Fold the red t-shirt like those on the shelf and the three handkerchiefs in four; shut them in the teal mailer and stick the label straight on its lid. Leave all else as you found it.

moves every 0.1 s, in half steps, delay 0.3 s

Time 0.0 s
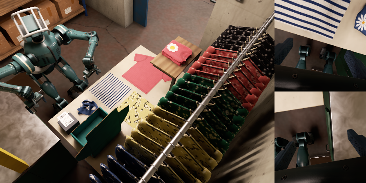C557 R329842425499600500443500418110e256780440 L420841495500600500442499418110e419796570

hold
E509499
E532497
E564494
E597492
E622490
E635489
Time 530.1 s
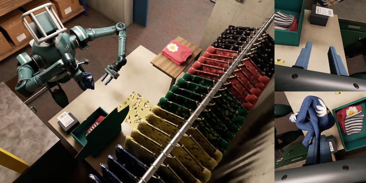C557 R420771440509599510568501426003e353744405 L448817469438552442432500574035e476778575

B500501500
B500504501
B499509503
B499514506
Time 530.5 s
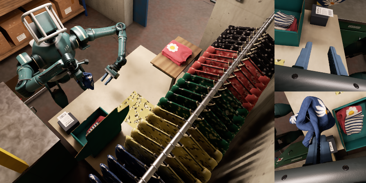C557 R420771440509599510568501427003e353745405 L448817469438552442432501573035e476777575

B498520508
B498525509
B497529510
B497532511
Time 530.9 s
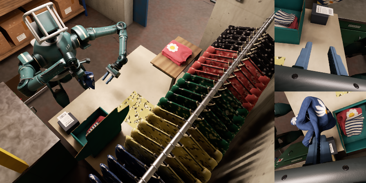C557 R424771444509599510569501427003e359745410 L452817473438553441431501573035e479777582

B497534512
B497535513
B497535513
B497534512
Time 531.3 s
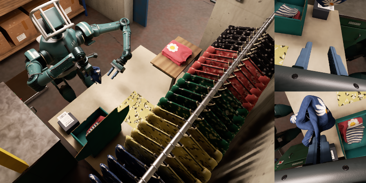C557 R435771457508599510571501430003e371745420 L462817487440553439429501570035e486777596

B497532511
B497529511
B498526510
B498522508
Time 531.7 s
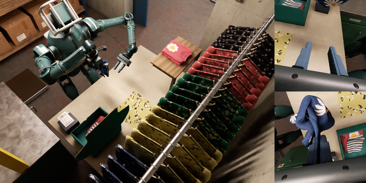C557 R448771472508599510574501432003e385745432 L473817502443552437426501568035e493777612

B499517506
B499511504
hold
hold
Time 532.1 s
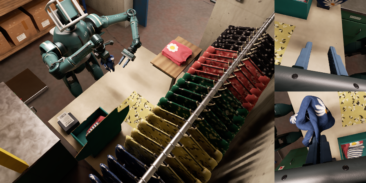C557 R457771482507599511576501434003e394745441 L481817514444552435424501565035e497777624

hold
hold
hold
hold
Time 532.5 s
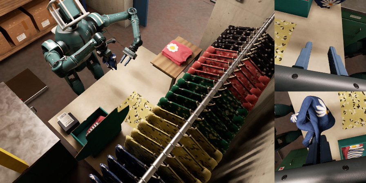C557 R458771484508599511576501435003e395745442 L482817516445552435424501565035e498777625

hold
hold
R500508500e500508500 L500508500e500508500
R500522500e500522500 L500522500e500522500
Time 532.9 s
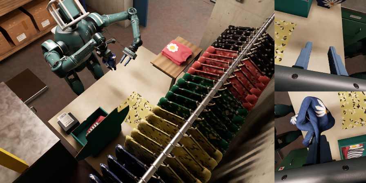C557 R458771484508599511576501435003e395745442 L482817516445552435424501565035e498777625

R500538500e500536500 L500538500e500536500
R500548500e500546497 L500548500e500544500
R500548500e500546497 L500548500e500544500
R500542500e499540498 L500544500e500540500
